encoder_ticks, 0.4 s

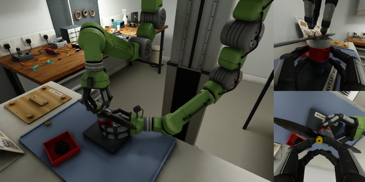R joints -2 -20 56 82 132 138 16, 484 -165 161, 18 9 -98, -43 90 0, 13, tips 18 -15 146, 18 15 147, -18 5 143, -18 -6 143. L joints -27 2 -12 79 130 -44 -23, 466 -146 85, 51 -86 0, -86 -51 0, 49, tips 18 32 146, 18 -33 146, -18 -34 146, -18 33 146. Torso joints 831. Base. Camera 784 212 549, -69 -46 -56, -56 83 0
2028,1825,2685,2982,3555,3617,2230,13,18,-15,146,18,15,147,-18,5,143,-18,-6,143,1746,2071,1913,2951,3527,1547,1786,49,18,32,146,18,-33,146,-18,-34,146,-18,33,146,831,0,0,2048

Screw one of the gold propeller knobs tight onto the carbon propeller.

1975,1873,2609,3032,3381,3677,2773,0,18,2,139,18,-7,136,-18,-7,136,-18,7,136,1746,2071,1913,2951,3527,1547,1786,34,18,-1,133,18,14,124,-18,14,124,-18,-14,125,831,0,0,2048
